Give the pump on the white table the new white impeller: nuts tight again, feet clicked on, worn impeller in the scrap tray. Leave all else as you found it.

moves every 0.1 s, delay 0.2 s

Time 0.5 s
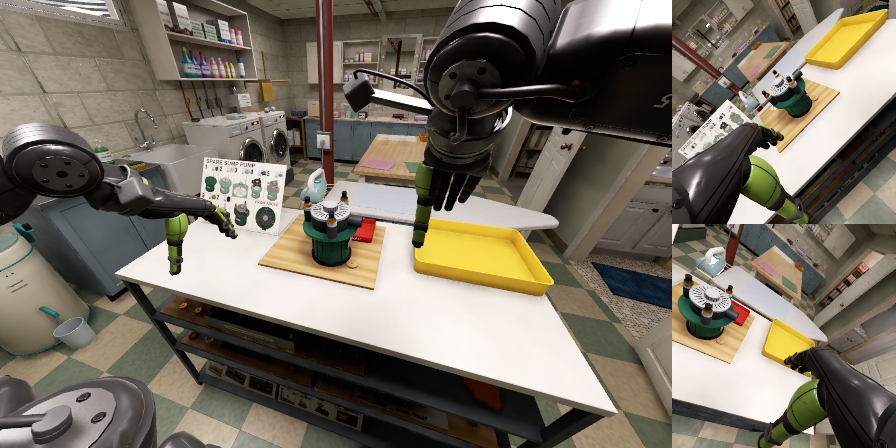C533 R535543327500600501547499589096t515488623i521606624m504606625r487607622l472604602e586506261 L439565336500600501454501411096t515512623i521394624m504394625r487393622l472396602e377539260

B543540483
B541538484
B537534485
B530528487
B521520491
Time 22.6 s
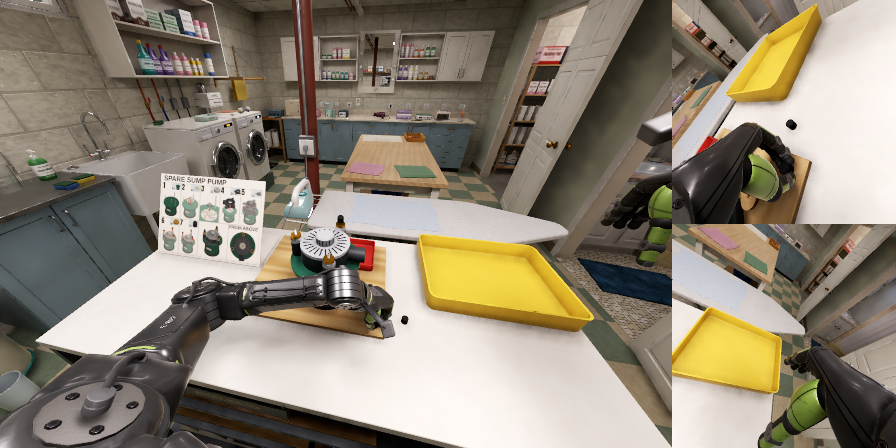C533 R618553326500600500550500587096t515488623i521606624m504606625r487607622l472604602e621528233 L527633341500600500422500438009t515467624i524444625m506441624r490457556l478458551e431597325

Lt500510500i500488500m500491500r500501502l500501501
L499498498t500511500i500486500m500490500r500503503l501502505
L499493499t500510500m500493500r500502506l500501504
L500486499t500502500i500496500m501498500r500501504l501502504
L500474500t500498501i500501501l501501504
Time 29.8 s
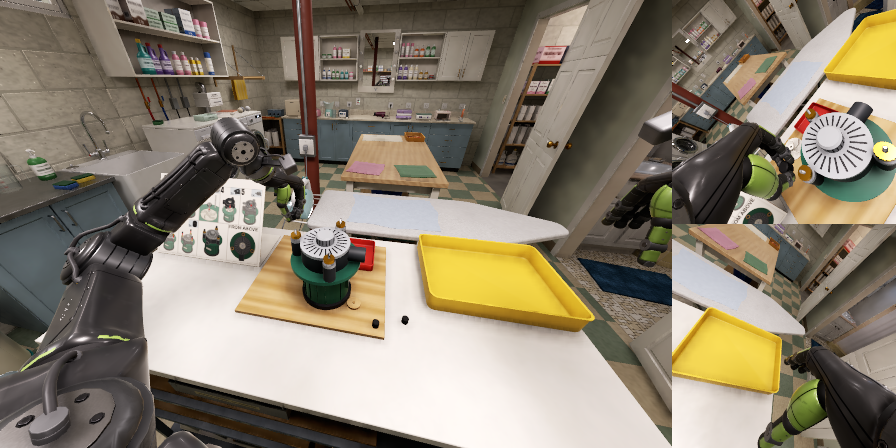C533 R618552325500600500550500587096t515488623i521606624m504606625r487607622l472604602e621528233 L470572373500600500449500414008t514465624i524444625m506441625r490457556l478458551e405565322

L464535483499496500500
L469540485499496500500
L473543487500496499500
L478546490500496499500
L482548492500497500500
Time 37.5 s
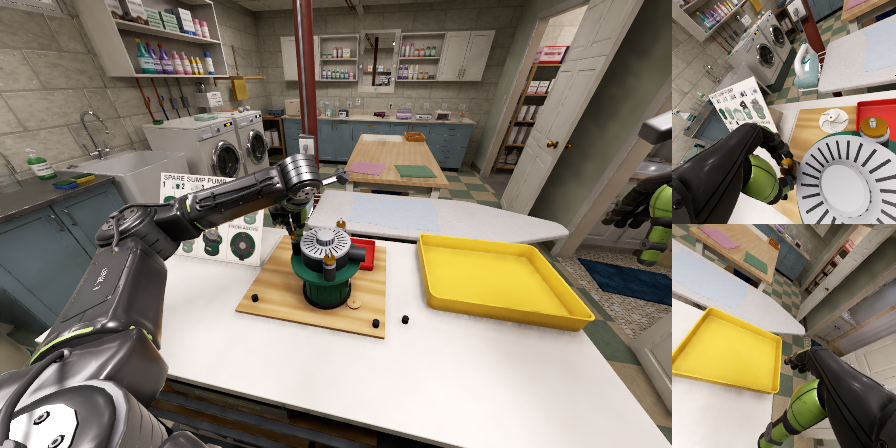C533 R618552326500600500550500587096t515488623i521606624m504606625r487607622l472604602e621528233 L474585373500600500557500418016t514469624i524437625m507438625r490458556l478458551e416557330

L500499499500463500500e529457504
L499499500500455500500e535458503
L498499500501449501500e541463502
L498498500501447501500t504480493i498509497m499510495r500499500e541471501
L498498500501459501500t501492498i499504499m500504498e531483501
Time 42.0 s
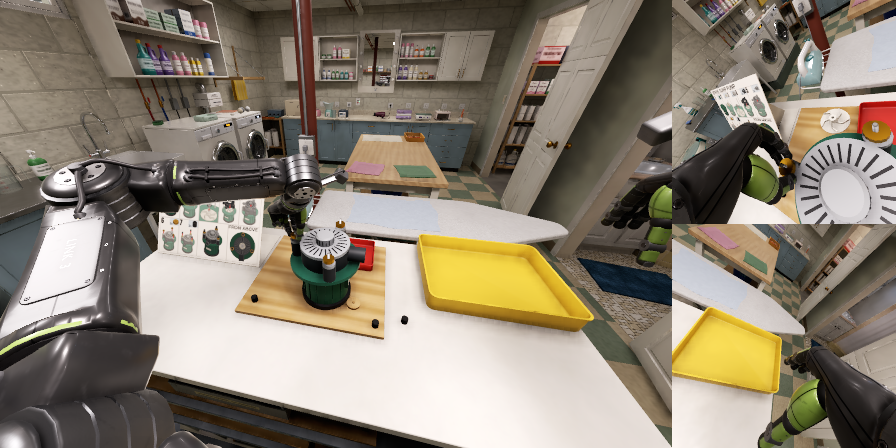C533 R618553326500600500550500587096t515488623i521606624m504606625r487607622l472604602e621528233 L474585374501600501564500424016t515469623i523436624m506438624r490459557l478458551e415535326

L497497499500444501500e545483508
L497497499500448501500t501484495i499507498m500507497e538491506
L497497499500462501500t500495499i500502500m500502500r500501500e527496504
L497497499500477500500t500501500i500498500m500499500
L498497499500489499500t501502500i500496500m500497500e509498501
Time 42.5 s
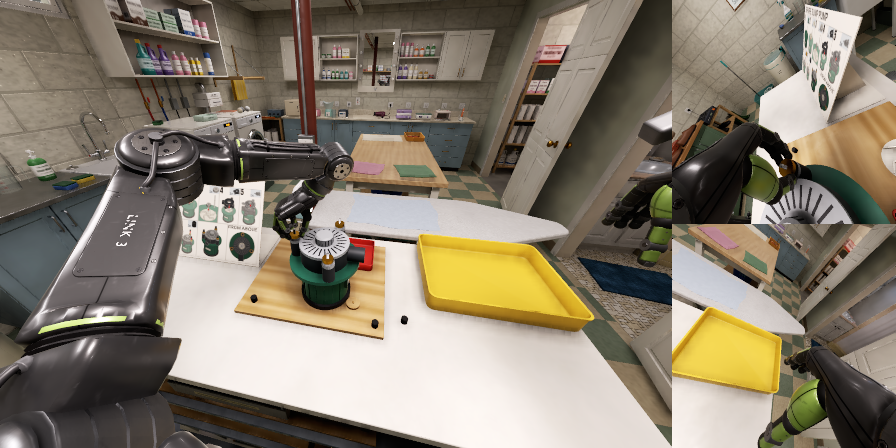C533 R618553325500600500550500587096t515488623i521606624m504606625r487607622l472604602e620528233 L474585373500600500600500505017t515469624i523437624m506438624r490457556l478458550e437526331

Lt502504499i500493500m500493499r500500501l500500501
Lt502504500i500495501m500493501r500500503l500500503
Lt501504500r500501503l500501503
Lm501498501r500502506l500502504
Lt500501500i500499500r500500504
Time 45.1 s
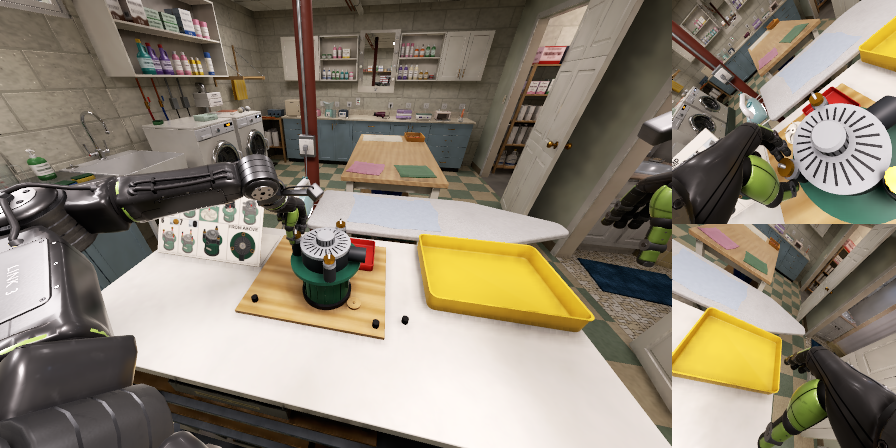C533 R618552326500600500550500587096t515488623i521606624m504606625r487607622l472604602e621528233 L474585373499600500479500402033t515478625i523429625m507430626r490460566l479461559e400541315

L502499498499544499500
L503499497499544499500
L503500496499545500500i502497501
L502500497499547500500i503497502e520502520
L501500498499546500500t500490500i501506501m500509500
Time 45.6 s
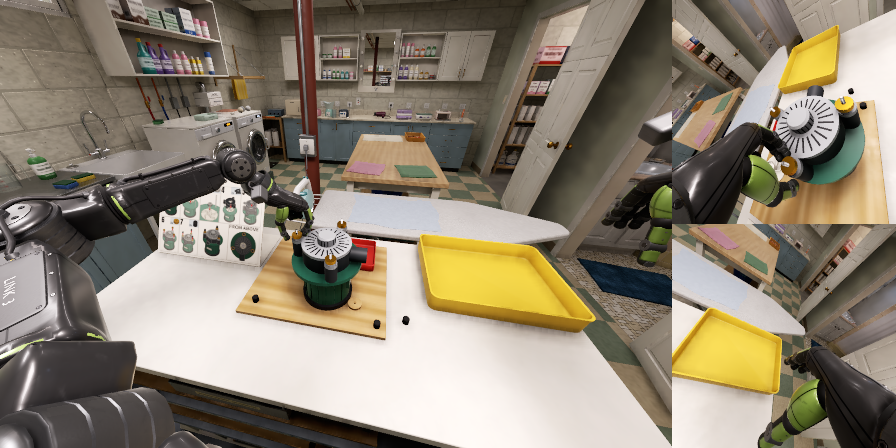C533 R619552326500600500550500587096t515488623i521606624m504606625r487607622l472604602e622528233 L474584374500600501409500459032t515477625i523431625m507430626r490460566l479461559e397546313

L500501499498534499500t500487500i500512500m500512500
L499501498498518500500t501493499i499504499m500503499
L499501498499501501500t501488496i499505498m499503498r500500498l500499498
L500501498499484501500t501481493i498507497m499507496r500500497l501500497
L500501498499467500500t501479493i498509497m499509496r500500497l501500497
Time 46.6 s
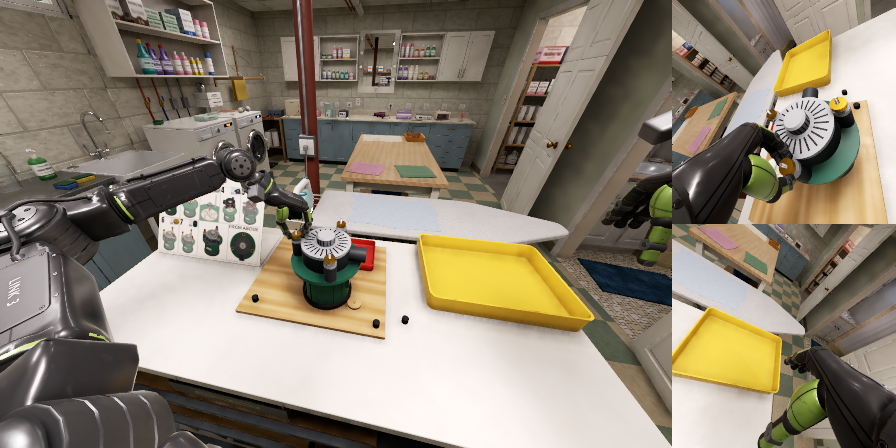C533 R618552326500600500550500587096t515488623i521606624m504606625r487607622l472604602e621528233 L474584374500600500414500449017t513468624i524437625m506437625r490460561l479461555e397547314

L501500499500455501500t505480493r500499497l500499498
L501500499500453501500
L500500500500451501500e523481518
L500499500500448501500r499499499l500499499
L500499500500446501500
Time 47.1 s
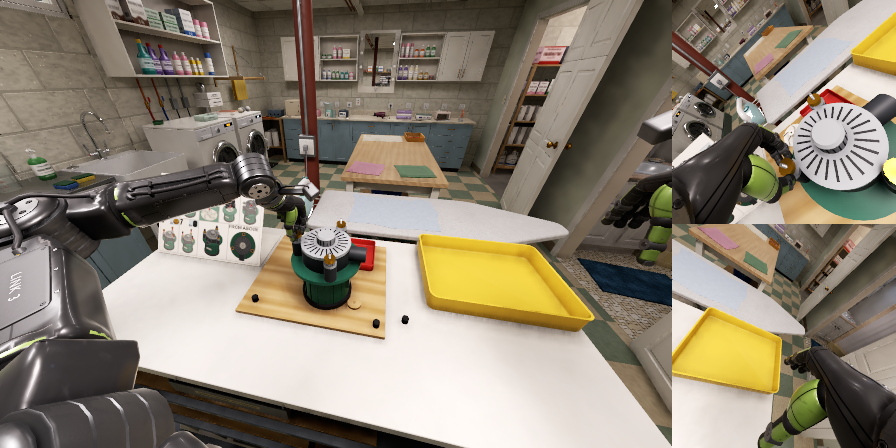C533 R618552326500600500550500587096t515488623i521606624m504606625r487607622l472604602e621528233 L474584374500600500474500404017t513469624i524437625m506437625r490459557l479460552e398545315

L499499500500444501500e545480525
L499499500500444502500r500498499l500499500
L499499500500445502500e549480518
L498498500500444501500e548477512
L497498500500443501500t510479493e546480508
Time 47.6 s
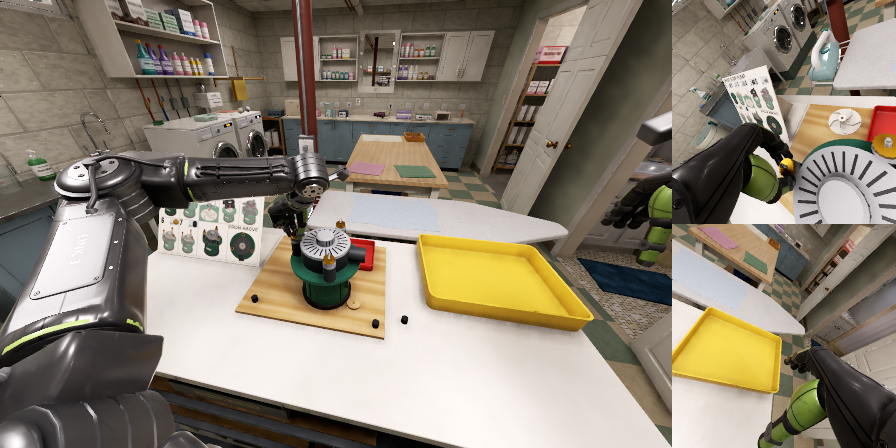C533 R618553326500600500550500587096t515488623i521606624m504606625r487607622l472604602e621528233 L474585374501600500574500433016t511469624i524437625m506438624r490458556l478458551e418534327

L497498500500445501500t507481494i499506498m500507497e541489507
L497497500500457501500t503492498i500503499m500503499e530496505
L497497500500473500500t499501500i500499500m500499500e519497503
L497498499499492500500t499503500i500497500m500497500
L498498499499509500500t501504500i500495500m500495500
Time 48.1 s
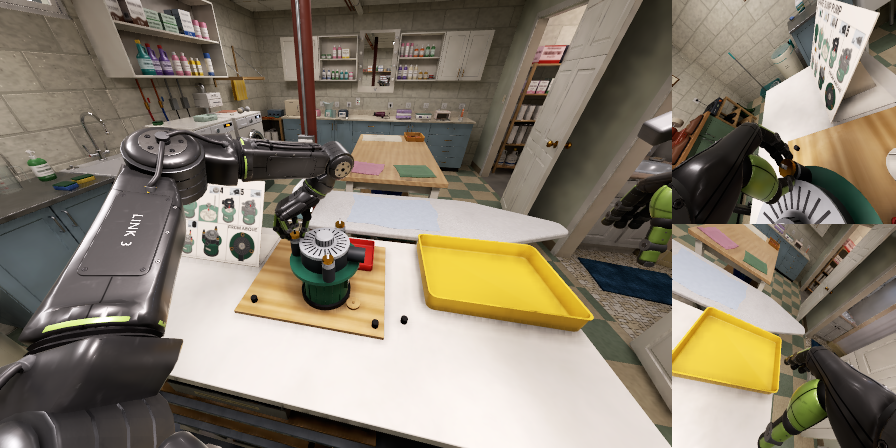C533 R618553325500600500550500587096t515488623i521606624m504606625r487607622l472604602e620528233 L474585373500600501598500518018t512470624i524438625m506437625r490457556l478458551e439526331

L499499498499528500500t503505500i500494501m500493500r500502503l501502502
L500499498499545499500t504505500i500495501r500503504l500501503e477493491
L500499498499553499500t503503500r500502506l501502505
L500500498499554500500t502500500i500498500l500501504
L500500498499554500500r500500502l500500502e459506486
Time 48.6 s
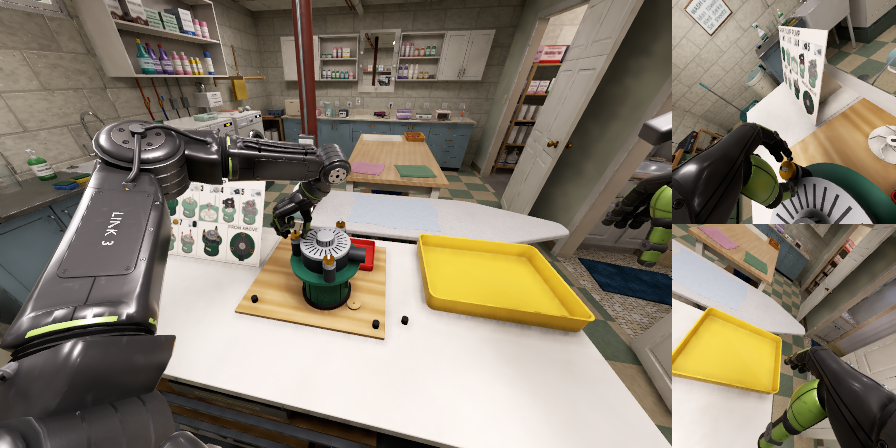C533 R618553325500600500550500587096t515488623i521606624m504606625r487607622l472604602e621528232 L474585373500600500596500472033t514478624i524431625m506430625r490459559l478459554e434524329

L501500498499555500500t500499500r500500502l500500502e455519486
L501501498500555499500r500500502e451534485
L500501499500554499500r500500502
L499500499499552499500r500500502l501500501
L500499499500551499500r500500502l501500501
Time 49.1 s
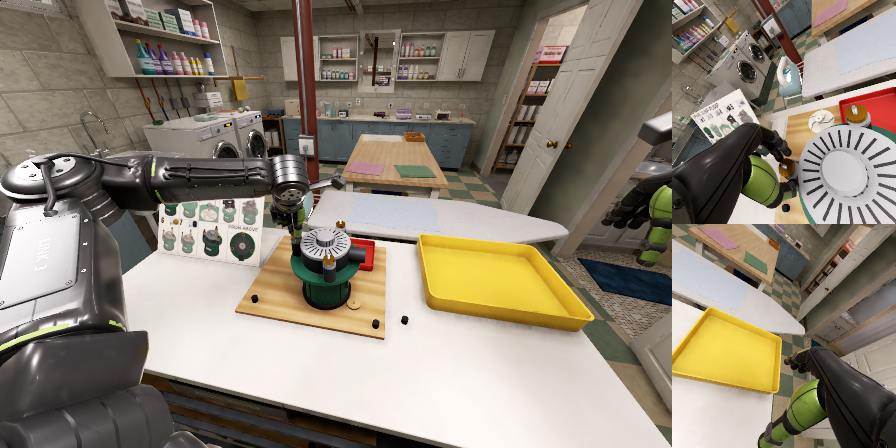C533 R618553326500600500550500587096t515488623i521606624m504606625r487607622l472604602e621528233 L474585373500600500524500403033t515477624i524429625m506429625r490460564l478460558e410532321

L500499499500548499500
L500499499500545499500l500501501
L500499499499544499500
L501500498499544499500
L503500497499544499500
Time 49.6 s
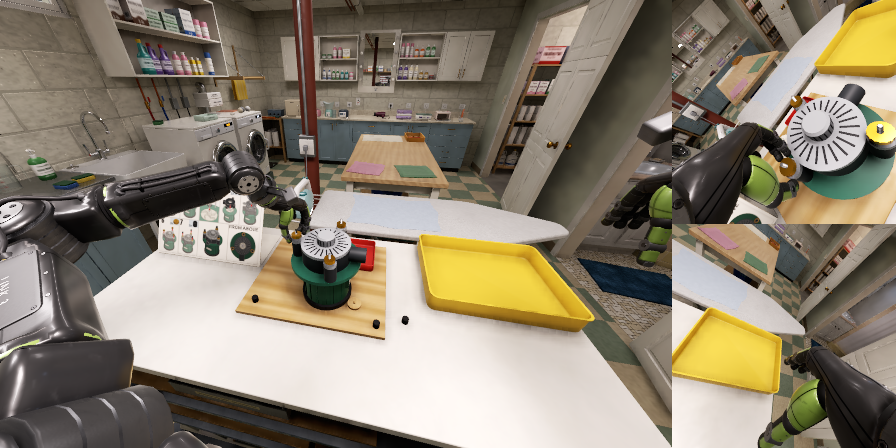C533 R618553326500600500550500587096t515488623i521606624m504606625r487607622l472604602e621528233 L474585374499600501437500422033t515477624i522430625m506429625r490460566l479461559e396545312

L503500496498546500500i502497501
L501500498499548500500i501497501e522502522
L500500499499543499500t500489500i500510500m500510500
L500500499499530499500t500488500i500512500m500511501
L500500498499518500500t500492500i500507500m500508501
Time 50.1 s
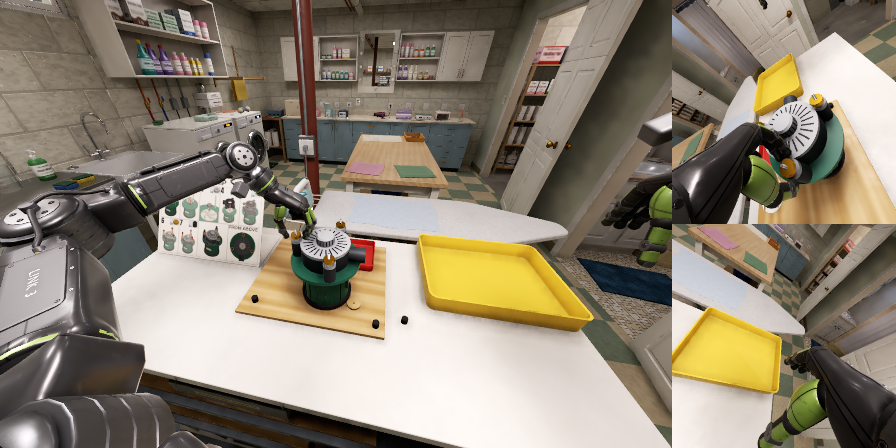C533 R618553326500600500550500587096t515488623i521606624m504606625r487607622l472604602e621528233 L474585374500600501400500497033t515477624i524429626m506429625r490460566l479461560e400546318

Lt500495498i499501499m500499499r500500499
L500500498t501487495i499504497m500502496r500500497l501499498
Lt502480492i498509496m500506495
Lr500500497l501500497
L501499498500497501500t501481494i498510497m500508497r500500497l500500497
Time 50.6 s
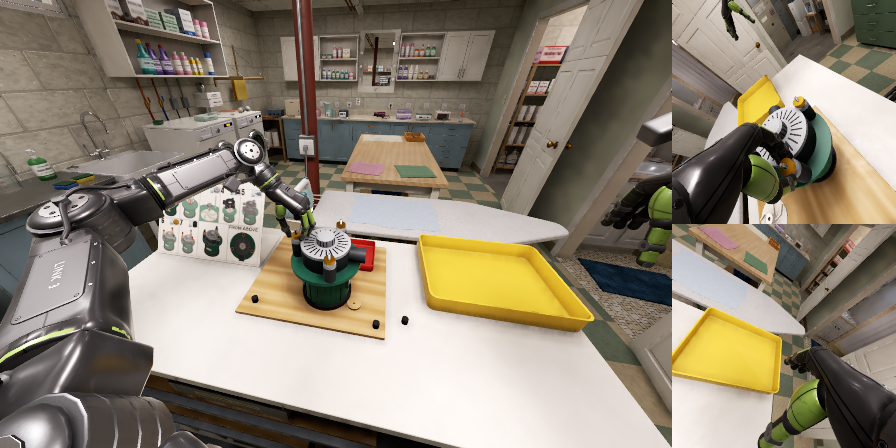C533 R618553325500600500550500587096t515488623i521606624m504606625r487607622l472604602e621528233 L474585373501600500402501520018t515470624i524436625m506436624r490460564l479461558e406546322

L501499498500490501500t500484496i499509498m500507498
L501499499500479500500t500486496i499508498m500506498r500500497l500500498
L500499499500464500500t501487497i499506499m500505499l500499498
L500500499501455500500t503485495m500506498r500499497l501499498e478502480
L500500499501454500500t503486496l500499498
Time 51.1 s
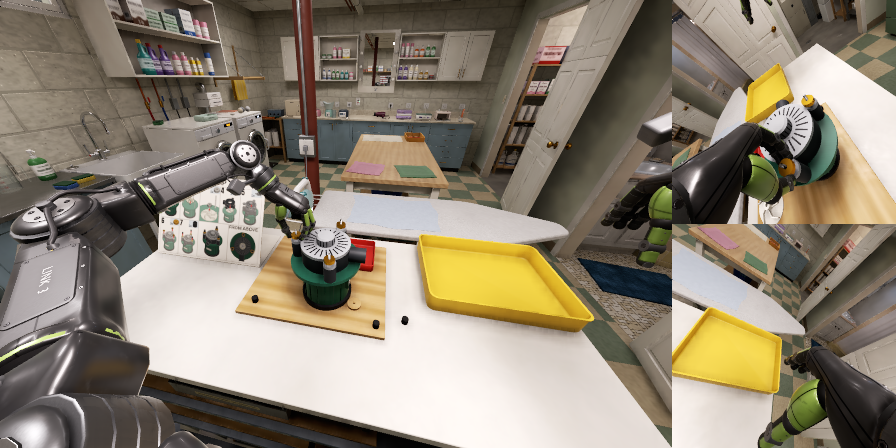C533 R618553326500600500550500587096t515488623i521606624m504606625r487607622l472604602e621528233 L474585373500600499400500496018t514470624i524438625m506436624r490460560l479461555e403547320

L501500499500455500500t503484495i499507498m499507497r500499498l500499498
L501500499500456500500t503482494i499508497m499508496
L500500499500456501500t504481493i499508497m499509496r500499499l500499499
L500500499500455501500e509488507
L500499499500452501500t504481494m500509497r499499499
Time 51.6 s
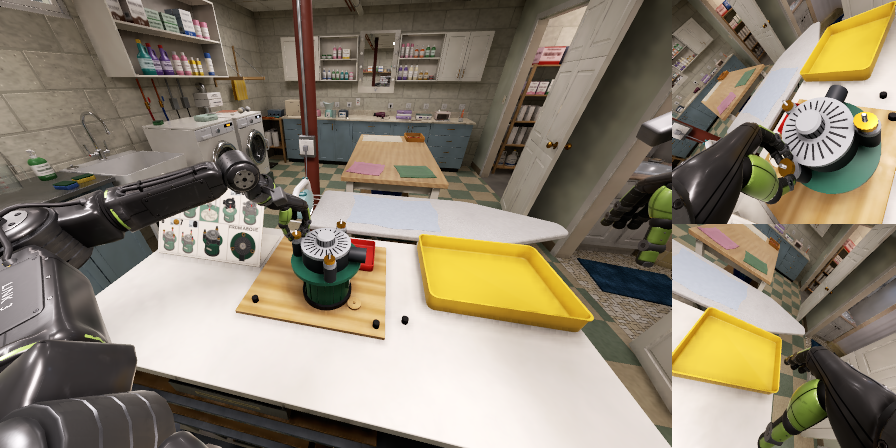C533 R618553326500600500550500587096t515488623i521606624m504606625r487607622l472604602e621528233 L474585374500600500438500422017t514469624i524438625m506436624r490459557l478459552e395548313

L499499499500450501500r499499499
L499499500500448501500
L499499500500446501500e541478525
L499498500501444501500
L499498500501444501500e548483522
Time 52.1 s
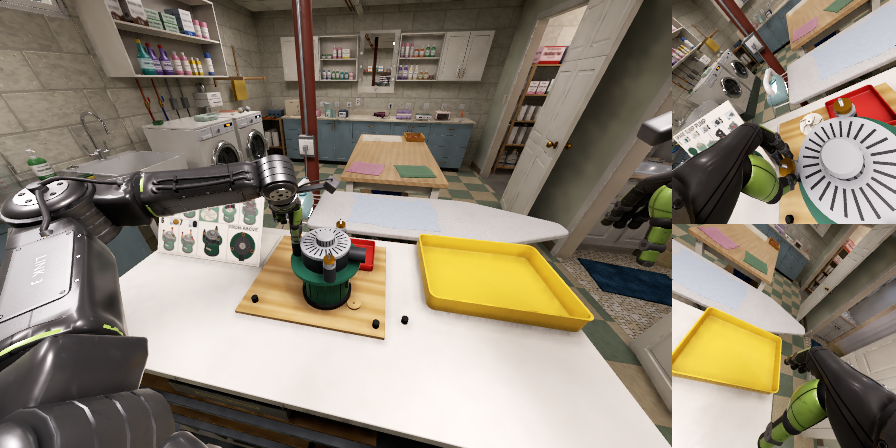C533 R618553326500600500550500587096t515488623i521606624m504606625r487607622l472604602e621528233 L474585373501600499526499403017t515469624i524438625m506437624r490457556l478458551e405540320

L498498500500445501500e548479516
L497498500500444501500e547478511
L497498500500444501500e545482508
L497497500500447500500t502484495i498505498m500505498e539490507
L497497499500460500500t501495499i499502500m500502500e527495504
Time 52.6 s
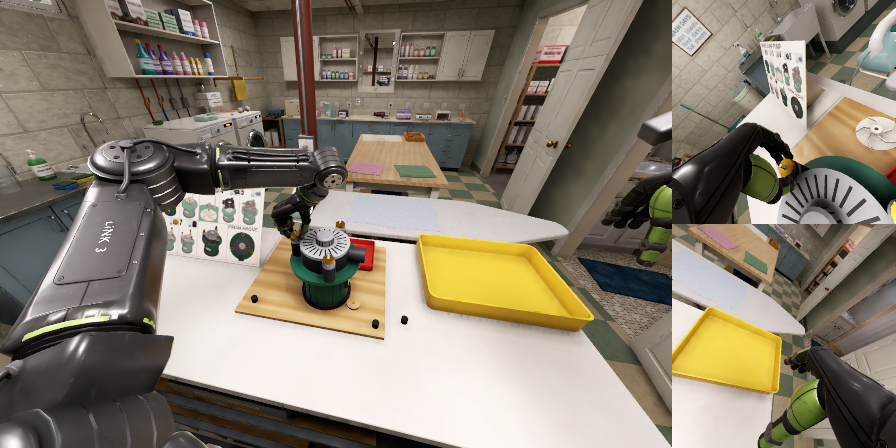C533 R618553326500600500550500587096t515488623i521606624m504606625r487607622l472604602e620528233 L474585373500600500596500474017t515470624i524438625m506437624r490457556l478458551e429529330

L497497499500477500500t500501500i500499500m500499500
L497497499500496500500t501503500i501497500m500497500e506496499
L498499499500513499500t501504500i501494500m500495500e498494497
L499499498499532499500t501504499i500493500m500494500r500500503l501502502
L500500498499547499500t501504499r500501504l500501503
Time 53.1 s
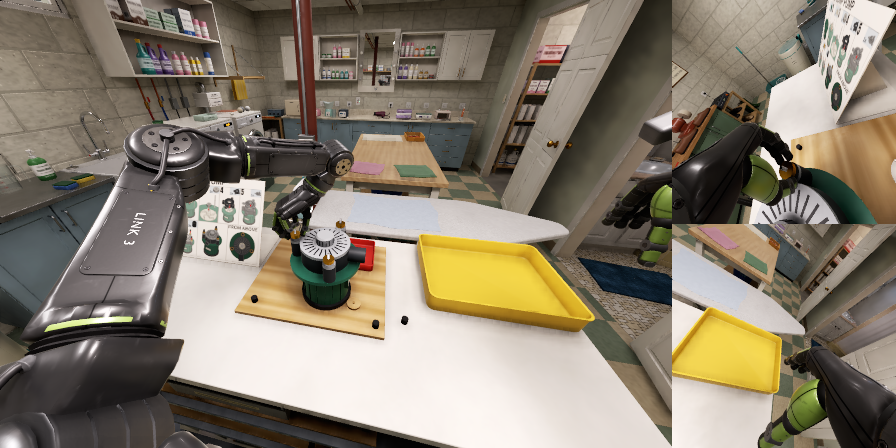C533 R618553325500600500550500587096t515488623i521606624m504606625r487607622l472604602e621528232 L474584373499600500599501517023t514474625i524436625m506435625r490457556l478458551e440525331

L500500499499553499500t500503500i499497501r500502507l501502506e467497489
L500500499499554500500t500501501r500501504l500501504
L500500498500555500500t500499501m500499501r500499503l500500503
L501500498500555499500r500500502l500500502e452523485
L501500498499555499500r500501503e451535485
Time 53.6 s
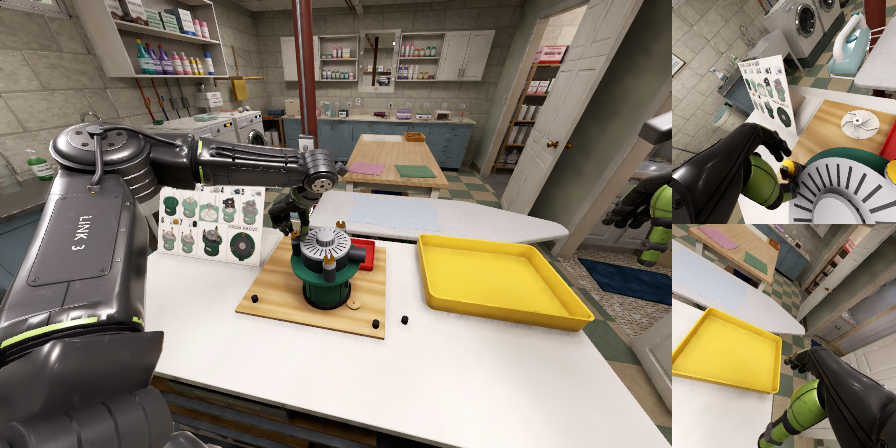C533 R618552325500600500550500587096t515488623i521606624m504606625r487607622l472604602e621528233 L474585374500600499580500441034t515479624i524430626m506430625r490459563l479461557e425524326

L500500499499554499500
L499500499500552499500l501500501
L500500499500550499500
L500500499500548499500
L500499499499545499500
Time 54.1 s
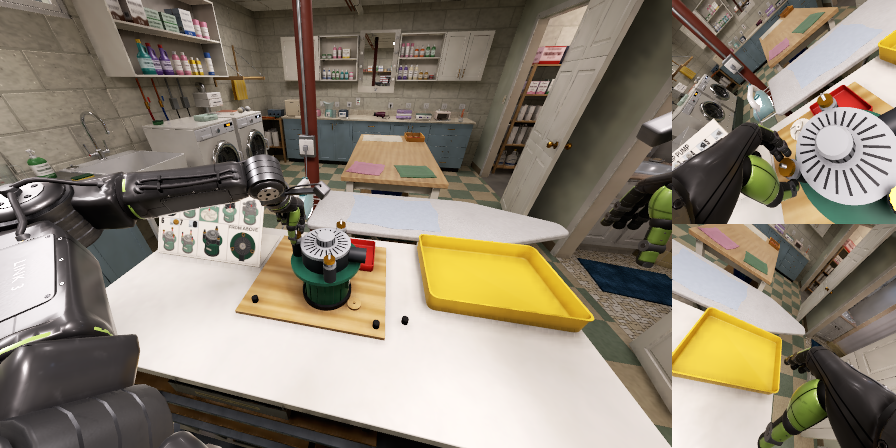C533 R618553326500600500550500587096t515488623i521606624m504606625r487607622l472604602e621528233 L474585373499600500481500402033t515477625i523430626m506429626r490460566l479461559e401539316

L500498499499544498500
L502499498499544498500i501499500
L503500497499544499500i502497500
L502500497499546500500i502497500
L501500498499548500500t500497500i502499500m500502500e522502521
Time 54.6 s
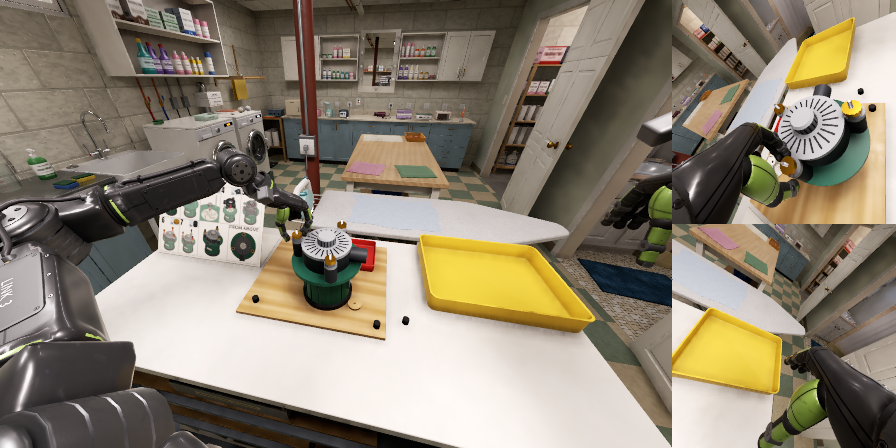C533 R618553326500600500550500587096t515488623i521606624m504606625r487607622l472604602e622528233 L474585374500600500413500450032t515477625i523431625m506429626r490460566l479461559e396546312

L500499499499541499500t500487500i500511501m500513500
L500499499500528499500i499511500m500512500
L499499499500511500500t500497500i499507500m500506500
L500500498500494501500t500493498i499503499m500503499
L500500498500476501500t501485495i499507498m500506497r500500498l500500498
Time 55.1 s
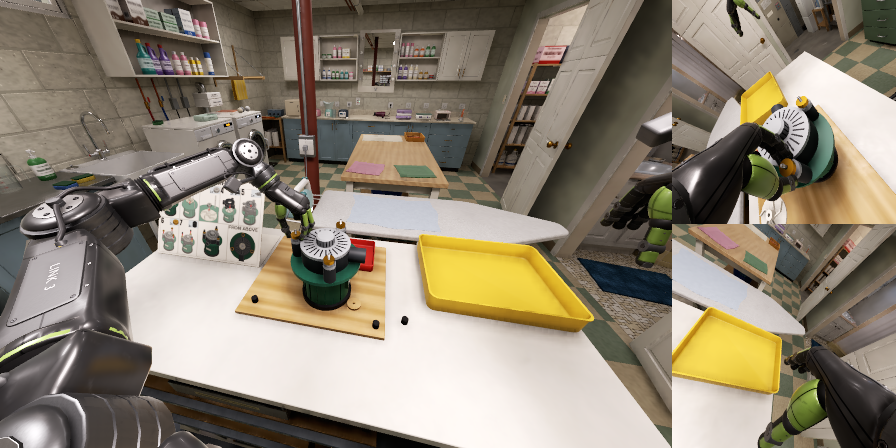C533 R618553326500600500550500587096t515488623i521606624m504606625r487607622l472604602e621528233 L474585373501600500401501517019t515471626i524437626m506438626r490460566l479461559e405546321

L499500498500461501500t502476492i499510497m499510495r500500497
L499500498500454500500t503475491i499510496m499511495l501500497e479500480
L500500498500454500500r500500497
L501500499500455500500t505477492r500500497l501499498
L501500499500455500500i497511497l500500498
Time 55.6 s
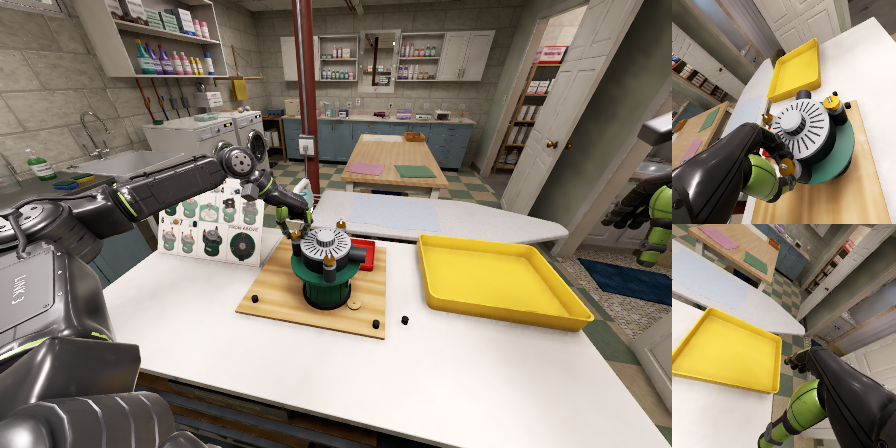C533 R618553326500600500550500587096t515488623i521606624m504606625r487607622l472604602e621528233 L474584373500600500409500458016t513469624i525438625m506438626r490460563l479461557e398547315

L501500498500456501500r500500497l500500498
L501499498500455501500
L500500499500452501500m500511495r500499497l500499498
L500499499501450501500e527480520
L500499499501447502500
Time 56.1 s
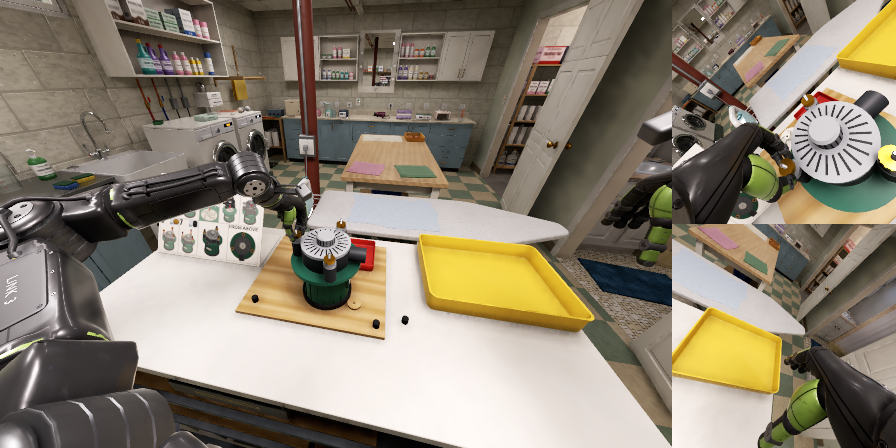C533 R618553326500600500550500587096t515488623i521606624m504606625r487607622l472604602e621528233 L474584373501600499471500404017t514469625i523437626m506438625r490460559l479460554e397546314

L500499499500445502500r500499498l500499498
L499498500500444501500e547480524
L499498500500444501500e549479520
L499498500501445502500t504477492r500498499e549477515
L498498500501444502500e548479511
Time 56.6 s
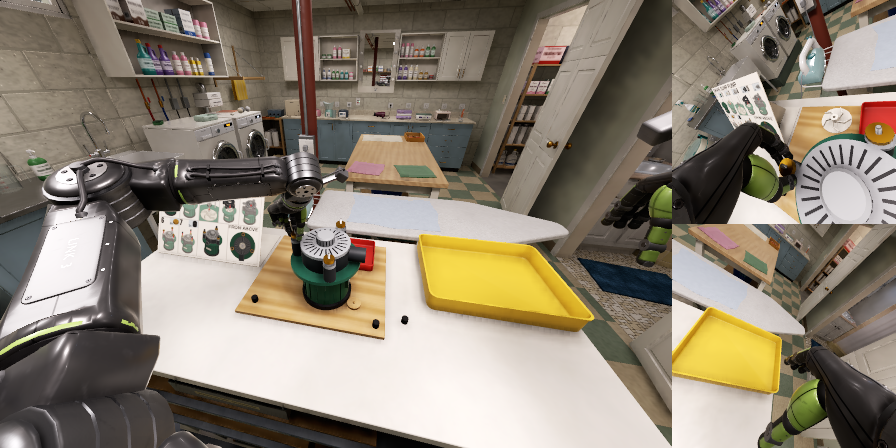C533 R618553326500600500550500587096t515488623i521606624m504606625r487607622l472604602e621528233 L474584373501600499566499425017t515470625i523437626m506439625r490459556l478458551e415535326

L498497500501444501500e544484508
L498497500501449501500t503484496i499507498m500507498e537491506
L498497500500463501500t500496499i500502499m500502499r500501500e526495503
L497497500500478500500t500501500i500498500m500499500
Lt501503500i500496500m500497500
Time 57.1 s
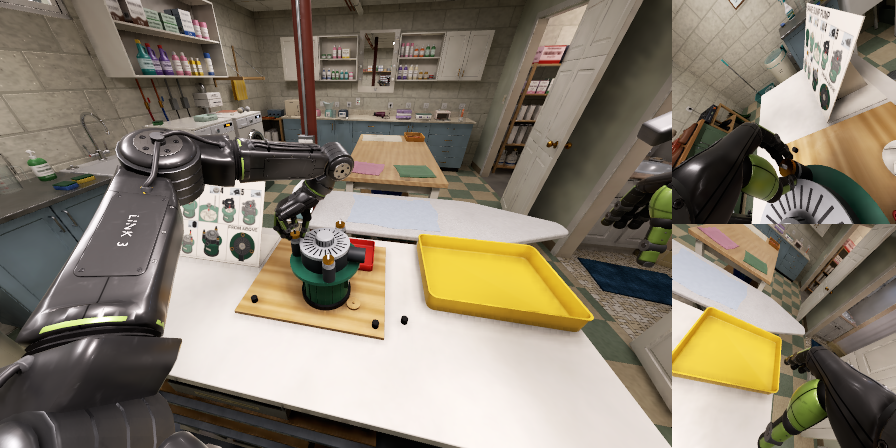C533 R618553326500600500550500587096t515488623i521606624m504606625r487607622l472604602e620528233 L474585373500600500599500512017t515470625i523438626m506438626r490457556l478458551e437526331

L498497499500497500500t501505499i500493500m500493499r500500501l500500501
L499498499t502506499i500493500m500492500r500501502l500501503
Lr500502506l501503504
Lt501501500r500501504l500501504
L500499499500502500500t500499500r500501503l500501502
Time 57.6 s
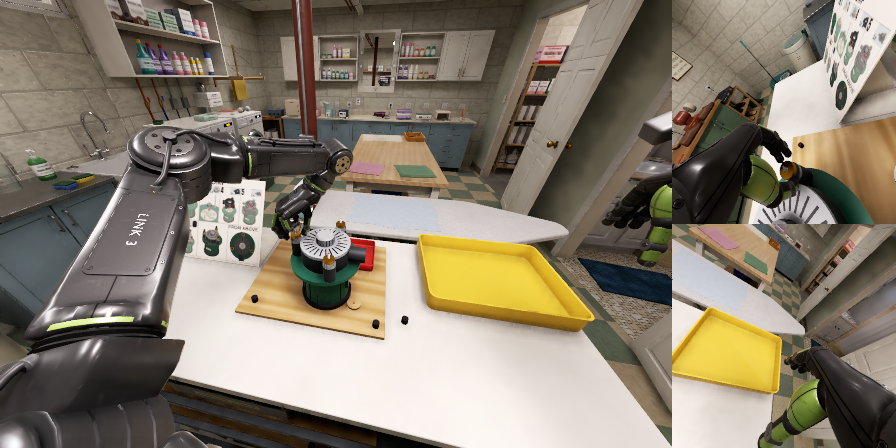C533 R618552325500600500550500587096t515488623i521606624m504606625r487607622l472604602e621528233 L474584373500600500597500526030t515477624i524431626m506432625r490458557l478459552e441526332

L500499499500509500500r500500502l500500502e500495498
L499499499500519500500
L499499498500536500500r500500502l501500502
L499499498500549499500r500500502
L499499498500554499500l500500502e465497488
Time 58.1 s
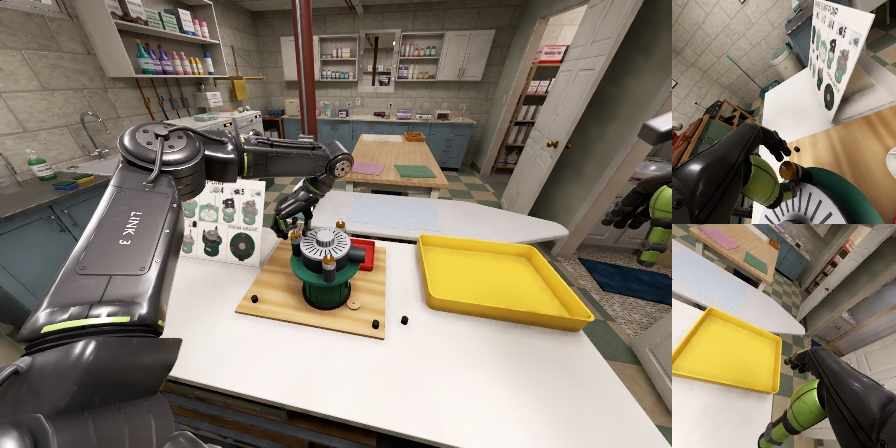C533 R618553325500600500550500587096t515488623i521606624m504606625r487607622l472604602e621528233 L474585373500600500600500504034t515478624i523429626m506429625r491460562l478461557e439524331

L500500499499554500500r499500502l500500502
L501500498499554500500r499500502e456516487
L501500498500555499500r500500502
L500500499500555499500e452534483
L500500499500554499500
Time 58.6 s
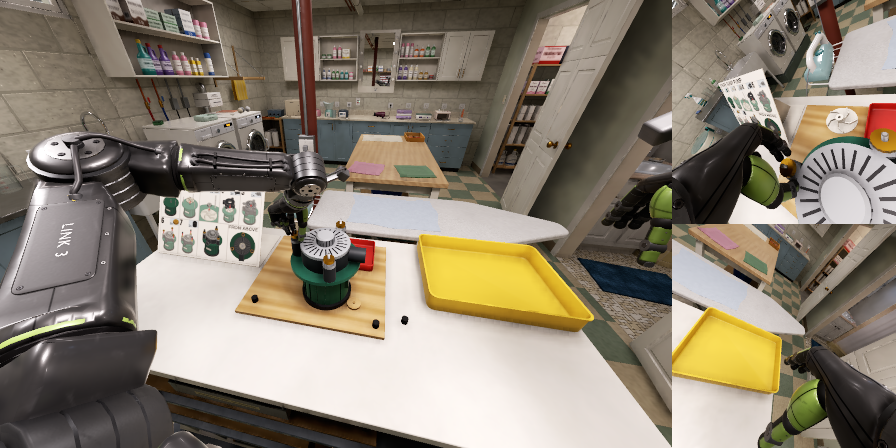C533 R618553325500600500550500587096t515488623i521606624m504606625r487607622l472604602e621528233 L474584373500600499563500423034t515478624i523429626m506429625r490460565l478461559e419526324

L499500499500551499500
L500499499500550499500
L500499499500547499500
L500499499499545499500
L500499499499544499500
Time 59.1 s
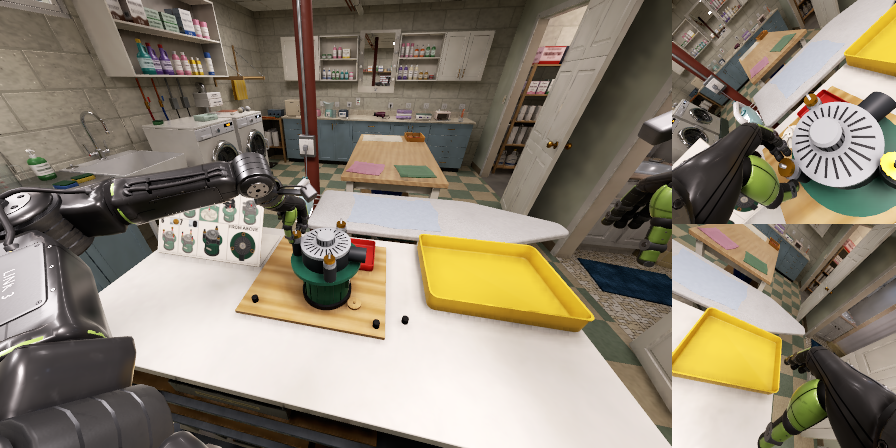C533 R618552326500600500550500587096t515488623i521606624m504606625r487607622l472604602e621528233 L474584373499600500460500408034t515478624i523429626m506429625r490460566l479461559e398542314

L502499498499544499500i502500500
L501500498500544500500
L500500499500546500500
L500499499499548500500t500497500i500504500m500504500
L500499499499539499500t500488500i500512500m500512500
